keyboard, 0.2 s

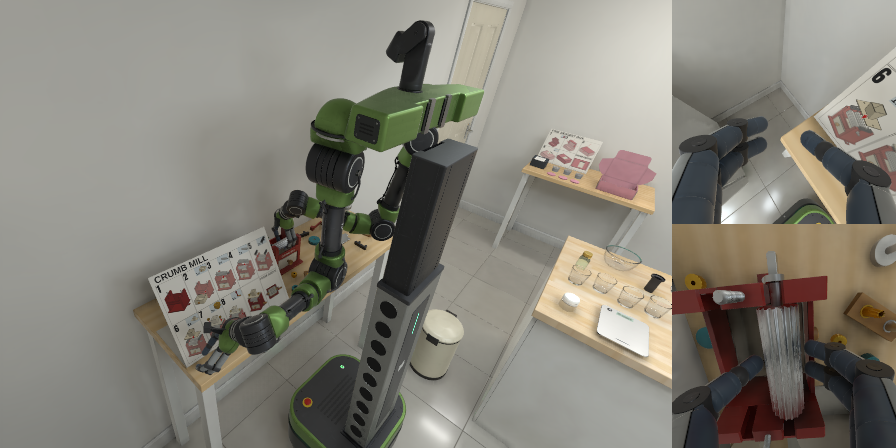R -127 866 1184, 1 100 1, 77 0 -64, 40, tips 0 -29 145, 12 28 146, -12 28 146. L -268 859 604, -63 77 -12, -19 0 98, 32, tips 0 25 145, 12 -24 146, -12 -24 147. Base. Camera 981, 6 53 84, 99 -11 0

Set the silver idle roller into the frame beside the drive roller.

R> r3 z4 middle 0 1 1 L> x1
